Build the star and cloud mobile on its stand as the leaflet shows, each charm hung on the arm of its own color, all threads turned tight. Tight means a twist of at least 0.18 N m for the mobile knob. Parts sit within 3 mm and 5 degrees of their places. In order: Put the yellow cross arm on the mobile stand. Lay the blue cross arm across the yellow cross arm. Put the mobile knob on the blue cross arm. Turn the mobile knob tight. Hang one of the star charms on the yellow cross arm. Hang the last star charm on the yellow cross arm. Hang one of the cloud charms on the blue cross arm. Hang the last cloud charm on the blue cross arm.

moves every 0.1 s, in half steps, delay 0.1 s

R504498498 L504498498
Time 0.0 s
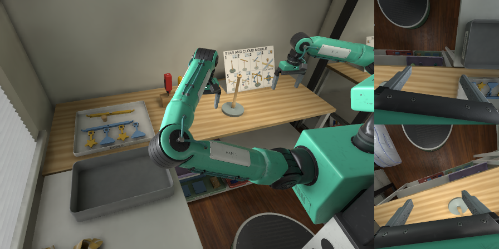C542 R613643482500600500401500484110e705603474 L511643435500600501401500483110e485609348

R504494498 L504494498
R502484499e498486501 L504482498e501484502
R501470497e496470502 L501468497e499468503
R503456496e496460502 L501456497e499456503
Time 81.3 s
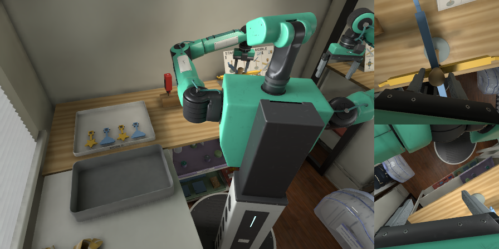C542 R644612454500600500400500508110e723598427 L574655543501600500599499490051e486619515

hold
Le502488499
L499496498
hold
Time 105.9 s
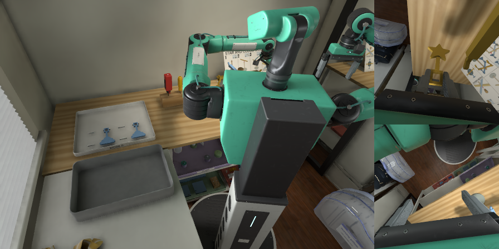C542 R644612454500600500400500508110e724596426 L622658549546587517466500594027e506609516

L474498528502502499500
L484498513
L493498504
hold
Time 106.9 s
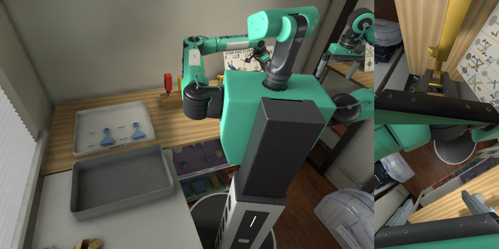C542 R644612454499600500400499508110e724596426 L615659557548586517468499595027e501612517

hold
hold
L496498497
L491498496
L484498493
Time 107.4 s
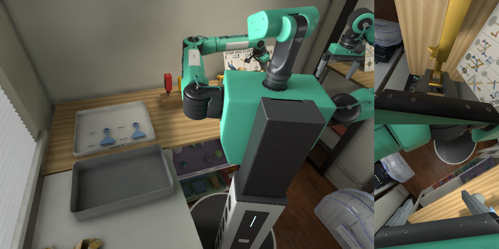C542 R644612454499600500400499508110e724596426 L615659557548586517468499595027e500612517

L482500492
L479500491
L479502491
L479502491e486496499
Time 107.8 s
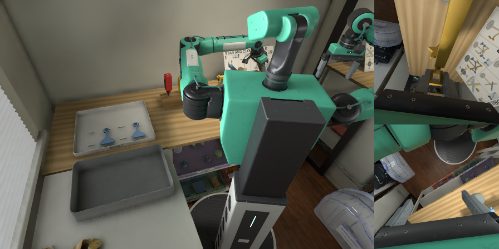C542 R644612454499600500400499508110e724596426 L611659555548586517468499595027e497612516

L479504491
L479504491
L479506491
L484508493
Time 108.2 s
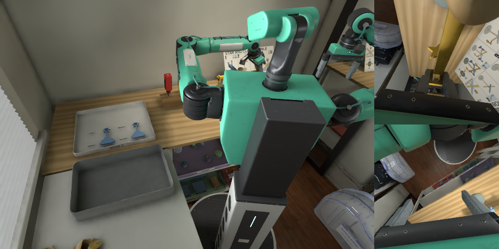C542 R644612454499600500400499508110e724596426 L607660554548586517468499595027e492611516

L490510494
L494508497
L495504498
L496502497
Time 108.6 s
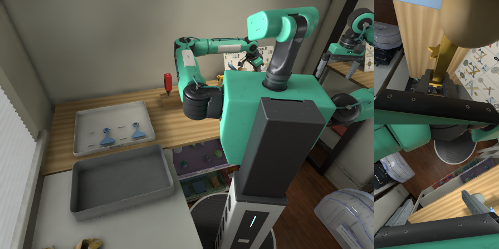C542 R644612454499600500400499508110e724596426 L605663553548586517468499595027e490613516

hold
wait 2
L496498497
L495498498
hold
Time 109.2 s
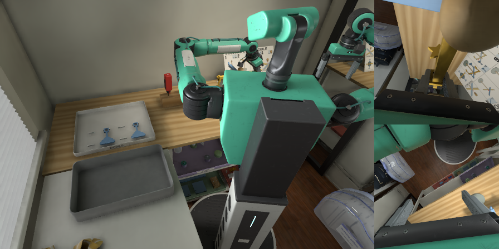C542 R644612454499600500400499508110e724596426 L605663553548586517468499595027e490613516

hold
hold
L497498499500500500519
hold
hold
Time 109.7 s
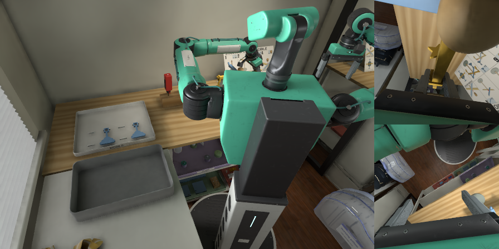C542 R644612454499600500400499508110e724596426 L605663553548586517468499595040e489613516

L498496496
hold
hold
hold
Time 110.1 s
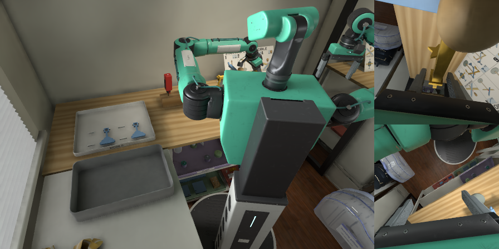C542 R644612454499600500400499508110e724596426 L605663553548586517468499595046e489613516

hold
L496492497
L495482498
L491464496
L487444493497496504500
L475432491497492506500e496450493
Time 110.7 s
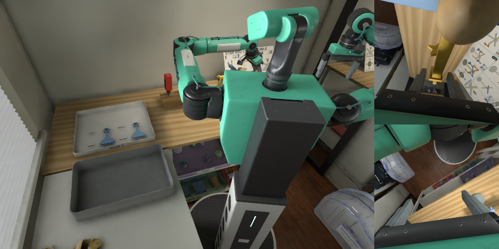C542 R644612454499600500400499508110e724596426 L604659553548586517468499595046e489611515

L457428487497488511500e484442488
L432436480494484515500
L411452476491480516500
L393472472489478517500
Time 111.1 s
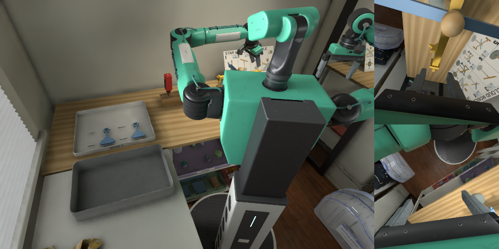C542 R645612454499600500400499508110e724596426 L595645551539590518459499591046e484600513

L379490466488478520500e430472472
L371500464488478520500e423478467
L371500461487478518500e422486465
L371502461485478518500e422492463
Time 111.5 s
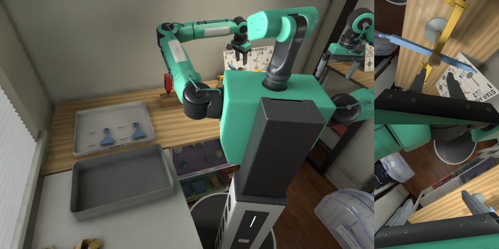C542 R644612454499600500400499508110e724596426 L570642544523596516445500583046e469594507

L372504463485478518500e428494460
L372506463485478518500
L376514461484478516500
L379522462484478516500
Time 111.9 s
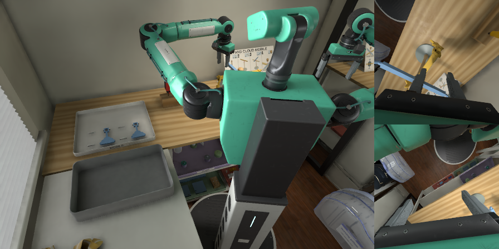C542 R644612454499600500400499509110e724596426 L543642536509599508432500573046e451593497

L380532463482478517500e436516453
L381540463481476515500e436520451
L383544462482476512500e438530450
L384548459482478512500e442532448
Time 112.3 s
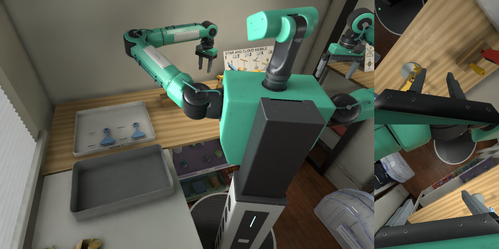C542 R644612454499600500400499508110e724596426 L517649529498600496420500560046e436597486

L385550461480478513500e445532446
L385548461479478512500e452532446
L388546461479478512500
L388546461481478511500
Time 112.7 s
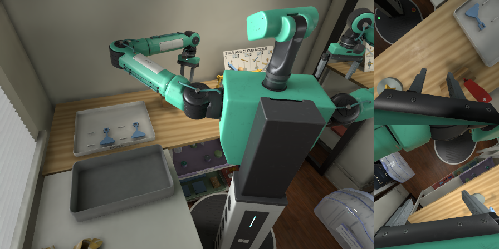C542 R644612454500600500400500508110e724596426 L492660520491598481411501546046e423604473

L387548460480478509500
L389546460479478507500
L389546460479478507500
L389544460479478507500e477520449
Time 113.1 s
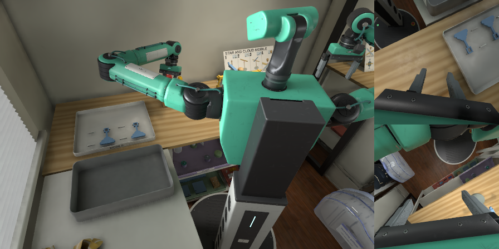C542 R644612454500600500400500508110e724596426 L467670512490593464405501530046e414612460

L392544461479478507500
L392544461480478504500
L392544461479478503500
L392544461479478503500
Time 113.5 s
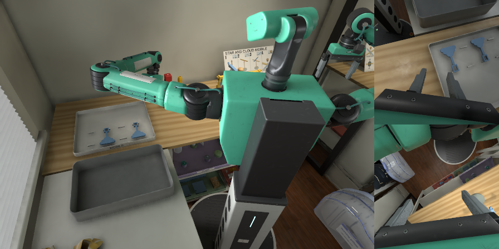C542 R644612454500600500400500508110e724596426 L443680504494585448401501513046e409617448

L395542462479478503500
L393542463479478503500
L396542464479480500500e504506507
L396542464479480500500e506506519
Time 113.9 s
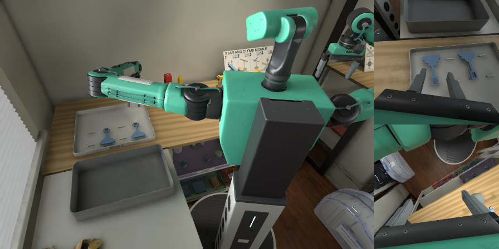C542 R644612454500600500400500508110e724596426 L419690496504575434400501495046e408621444

L395542466481480499500e509508536
L398544467480480497500
L406546470483480498500
L420548475486484499500
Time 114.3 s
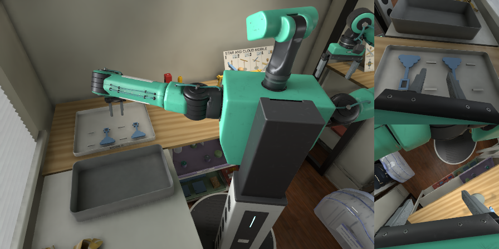C542 R644612454500600500400500508110e724596426 L396700489517563425402501479046e410623450

L438542482490490499500
L457534487493494499500
L476526493
L492516498500500500500
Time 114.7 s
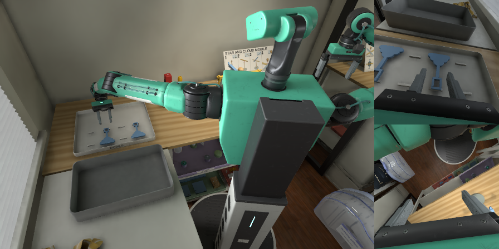C542 R644612454500600500400500508110e724596426 L381710484527555421405501468046e416633463

L499504498
L502498499501500502500
hold
hold
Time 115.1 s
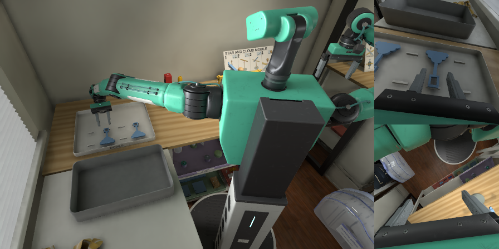C542 R644612454500600500400500508110e724596426 L379712484527555421405501468046e418636465

L502498499
hold
L504502498
L503510496
L503520496
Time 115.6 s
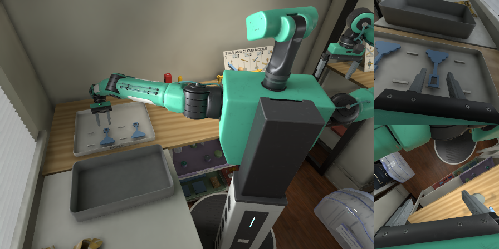C542 R644612454500600500400500508110e724596426 L379713484527555421405500468046e418637465

L503528494
L505532493
L505532493500502500500
L503522494
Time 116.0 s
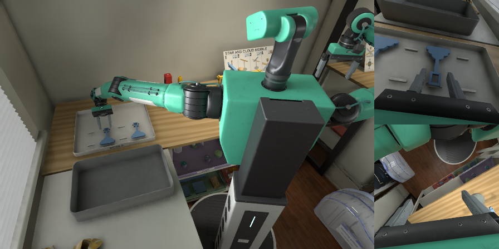C542 R644612454500600500400500508110e724596426 L380719483527555421405501468046e420642467

L503512496
L504504498
hold
hold
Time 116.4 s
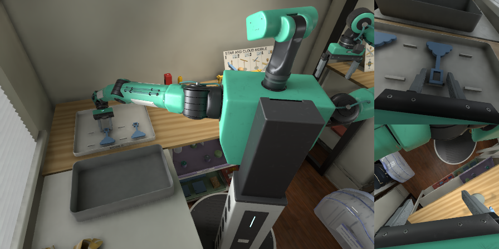C542 R644612454500600500400500508110e724596426 L380723483527555421405501469046e421645468

hold
hold
L504496498
hold
hold
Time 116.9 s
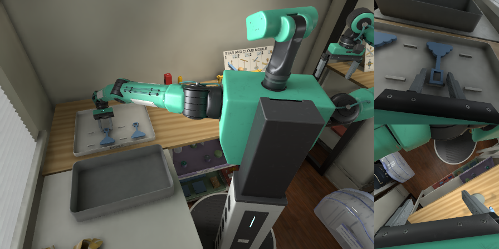C542 R644612454500600500400500508110e724596426 L381723483526555421405501469046e421645468

hold
L504498498500500500460
L504498498500500500460
L503496496500500500466
L501496497
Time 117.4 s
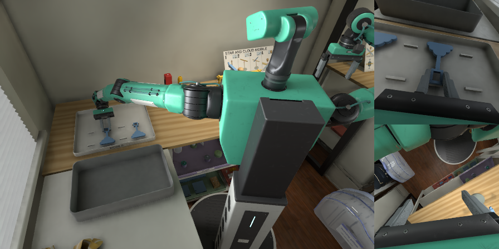C542 R644612454500600500400500508110e724596426 L381723483526555421405501469027e421644468

L502492499
L504484498
L504468500501500502500e488460491
L511450503504500503500
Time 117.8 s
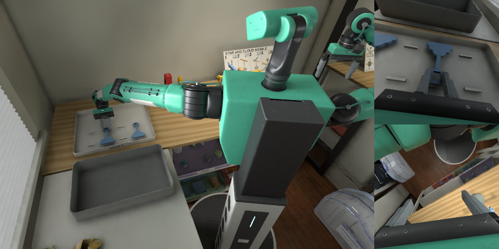C542 R644612454500600500400500508110e724596426 L381722482526555421405501469027e420643467

L525436512508500502500
L538428520513498502500
L555430534516498505500
L573436546520500507500
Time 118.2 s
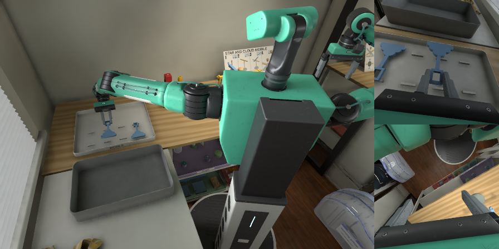C542 R644612454500600500400500508110e724596426 L386709486525561424405500469027e413628458

L587444555522500506500
L592448559523498505500
L595450560524498507500
L595450560524498507500
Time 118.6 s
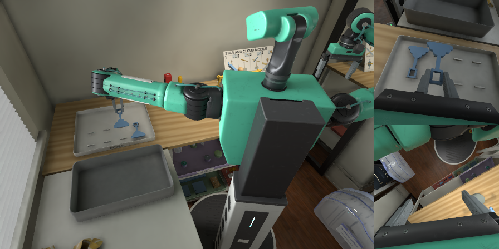C542 R644612454500600500400500509110e724596426 L403696498521574436405500469027e409622447

L594450563524498507500
L594450563524500507500e507482517
L594450563524500507500e508480523
L596448563524500507500e511478528
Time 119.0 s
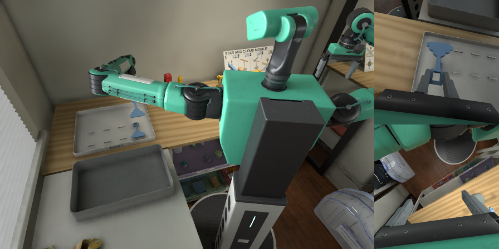C542 R644612454500600500400500508110e724596426 L423686511516586451405500469027e409619447

L595448562524498507500
L593448561524498507500
L594448563524500507500
L592448564524500507500
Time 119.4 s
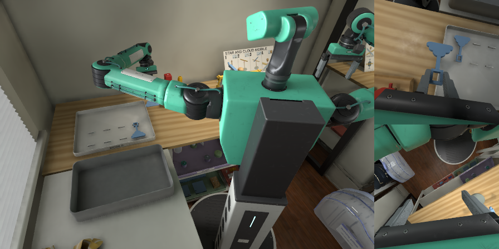C542 R644612454500600500400500508110e724596426 L444674525511594468405500468027e411614454

L595450564524500507500
L594456563524500507500e534468557
L596464563527500508500e539464558
L597472565527500508500
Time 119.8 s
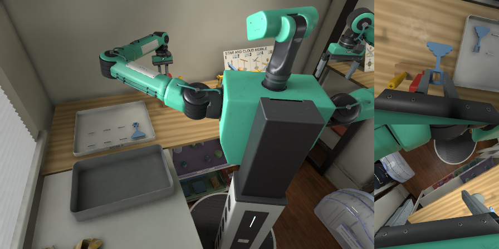C542 R644612454500600500400500508110e724596426 L465664539505599485405500468027e417608465

L598482567524500507500
L601490568524500507500
L601496568525500509500e563480568
L601498568527500508500e569478567
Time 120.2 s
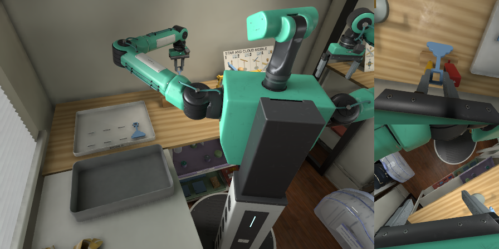C542 R644612454500600500400500508110e724596426 L487660555499600504405500468027e428603480

L601496568527500508500e575482566
L602496569525498509500e585486567
L601496568525500509500e589486563
L603498562527500508500
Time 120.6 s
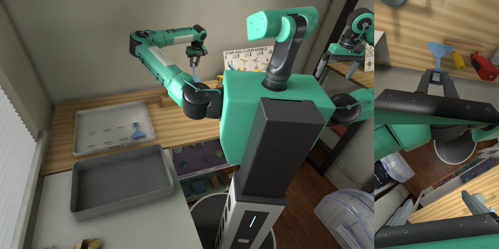C542 R644612454500600500400500508110e724596426 L509659570493597523406501467027e445598494

L607498553527500508500
L607496541525500509500
L608494530523500508500e599490539
L606494515520500507500e597488531
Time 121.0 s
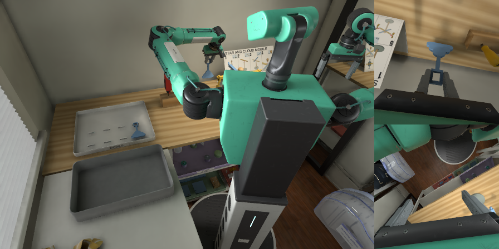C542 R644612454500600500400500508110e724596426 L533659582487590541406501467027e465597506

L597494506516500505500e587496525
L576496502511500503500e572502520
L555498500507500501500e555502513
L533498498
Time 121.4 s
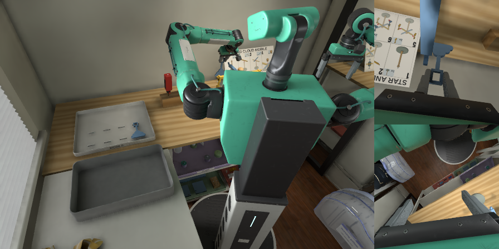C542 R645612454499600500400499508110e724596426 L555658584483585551406501467027e484595511

L517498498
L505498497
hold
hold
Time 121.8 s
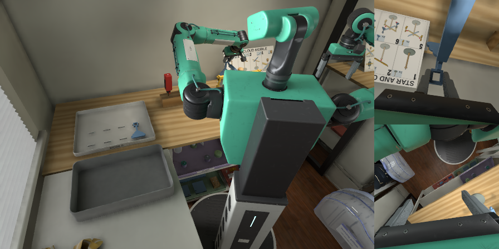C542 R644612454500600500400500508110e724596426 L560658584483584552406501467027e488595512

hold
hold
L495498498
L492500498
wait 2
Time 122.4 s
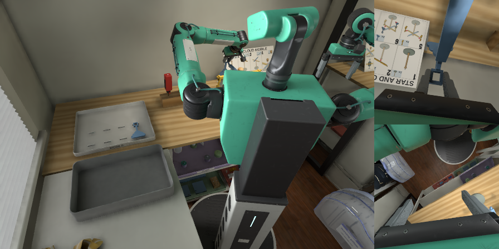C542 R644612454499600500400499509110e724596426 L559659584483584552406501467027e488595512

hold
L500498496
L501498493
L503498489
L506500485
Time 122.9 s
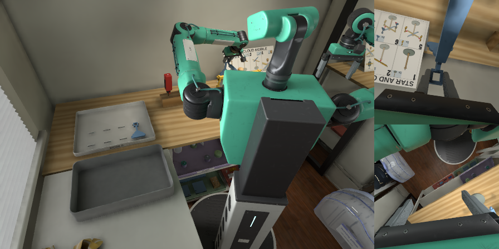C542 R644612454499600500400499508110e724596426 L560659584483584552406501467027e488595512

L505500484
L505502484
L504502482
L506504481
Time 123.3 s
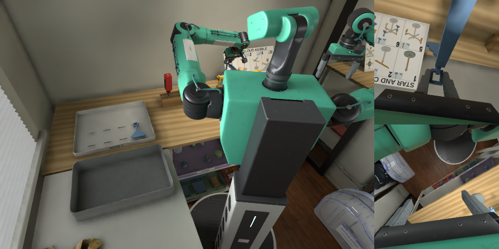C542 R644612454499600500400499508110e724596426 L561659581483584552406501467027e488595512

L506502481
L505504479
L504504482
L501506486
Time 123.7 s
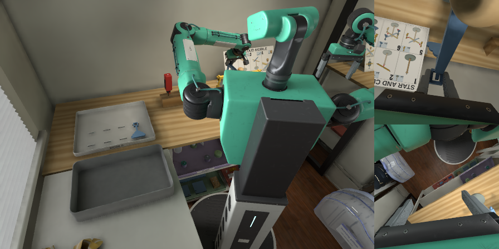C542 R644612454499600500400499508110e724596426 L563660577483584552406501467027e488595512

L500508488
L500508491
L499506494
L500504496
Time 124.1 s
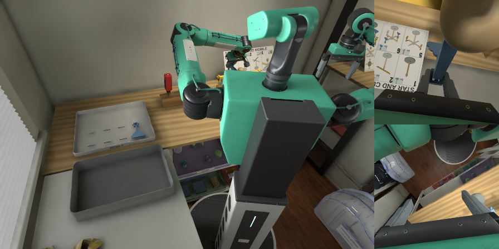C542 R644612454499600500400499508110e724596426 L563662575483584552406501467027e488595512

L498502496
hold
hold
hold
